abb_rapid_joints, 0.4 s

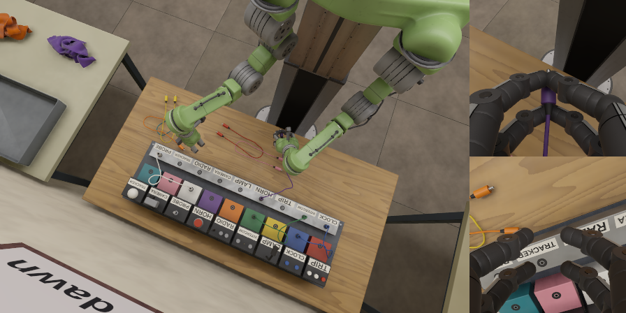R joints 25 -24 71 66 60 -147 -36, 419 -355 165, 0 0 -100, 34 94 0, 23, tips 18 -20 147, 18 20 147, -18 20 146, -18 -20 147. L joints -27 -39 71 57 94 -146 29, 216 -23 92, -59 -31 -74, -46 89 -1, 0, tips 18 4 147, 18 -6 147, -18 -3 146, -18 7 146. Torso joints 792. Base. Camera 654 -60 1237, -23 -10 -97, -40 92 0
T_ROB_R: MoveAbsJ [25.1,-24.5,70.8,66.0,59.7,-147.1,-35.6], vmax, fine, tool0;
T_ROB_R: g_MoveTo 23.4;
T_ROB_R: Set_thumb [18.4,-19.8,146.6];
T_ROB_R: Set_index [18.4,19.6,146.6];
T_ROB_R: Set_middle [-18.4,19.9,146.4];
T_ROB_R: Set_ring [-18.4,-20.0,146.5];
T_ROB_L: MoveAbsJ [-26.7,-39.2,70.6,57.1,94.1,-145.7,28.8], vmax, fine, tool0;
T_ROB_L: g_MoveTo 0.0;
T_ROB_L: Set_thumb [18.4,3.9,146.5];
T_ROB_L: Set_index [18.4,-6.2,147.0];
T_ROB_L: Set_middle [-18.4,-3.0,145.8];
T_ROB_L: Set_ring [-18.4,7.2,146.0];
Set_torso [791.5];
Set_base [0.0,0.0,0.0];

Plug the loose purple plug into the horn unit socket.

T_ROB_R: MoveAbsJ [25.0,-24.3,70.7,65.9,59.7,-147.1,-35.6], vmax, fine, tool0;
T_ROB_R: Set_thumb [18.4,-19.9,146.6];
T_ROB_R: Set_index [18.4,19.7,146.6];
T_ROB_R: Set_middle [-18.4,19.7,146.3];
T_ROB_R: Set_ring [-18.4,-20.3,146.6];
T_ROB_L: MoveAbsJ [-24.6,-35.0,68.5,50.6,98.4,-146.9,26.9], vmax, fine, tool0;
T_ROB_L: Set_thumb [18.4,3.5,143.2];
T_ROB_L: Set_index [18.4,1.0,140.8];
T_ROB_L: Set_middle [-18.4,0.3,141.5];
T_ROB_L: Set_ring [-18.4,1.1,140.9];
Set_base [0.0,-0.1,0.0];
